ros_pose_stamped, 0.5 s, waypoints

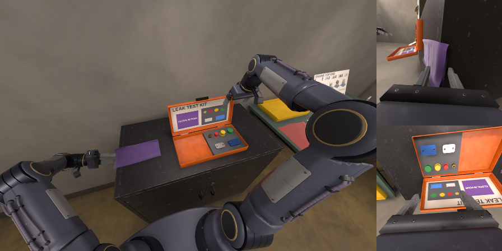R 488 -393 283, 34 0 -94, -1 100 0, 104. L 541 285 3, 1 -94 -34, -1 34 -94, 45. Base. Camera 52 -23 651, 68 -20 -70, -28 -96 0
right_pose: {position: {x: 0.4885, y: -0.3931, z: 0.2829}, orientation: {x: -0.003, y: 0.985, z: 0.000, w: 0.174}}
right_gripper: {position: 0.1037}
left_pose: {position: {x: 0.5413, y: 0.2849, z: 0.0027}, orientation: {x: -0.009, y: 0.819, z: -0.573, w: 0.001}}
left_gripper: {position: 0.0445}
base: {forward: 0.0000, left: 0.0000, turn_left: 0.000}

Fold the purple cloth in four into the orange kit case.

right_pose: {position: {x: 0.4894, y: -0.3932, z: 0.2832}, orientation: {x: -0.001, y: 0.985, z: 0.001, w: 0.171}}
left_pose: {position: {x: 0.5423, y: 0.2742, z: 0.0167}, orientation: {x: -0.006, y: 0.821, z: -0.571, w: 0.000}}
base: {forward: 0.0000, left: 0.0007, turn_left: 0.000}
